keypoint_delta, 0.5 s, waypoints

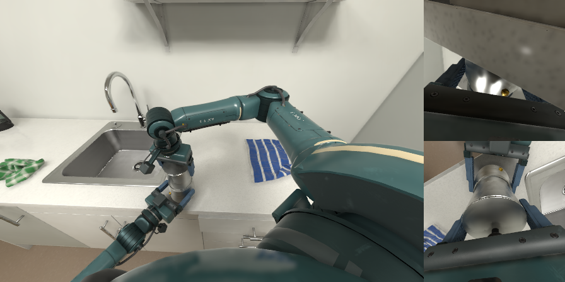R -117 385 319, 3 99 15, -97 -1 24, 90. L -118 480 316, 56 1 83, -83 -1 56, 95. Base. Head -36 39. Camera 1435, 0 63 78, 100 0 0

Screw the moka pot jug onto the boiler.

R489502510456501412593500545 L500500500508500494492499506 B500500500 E499500
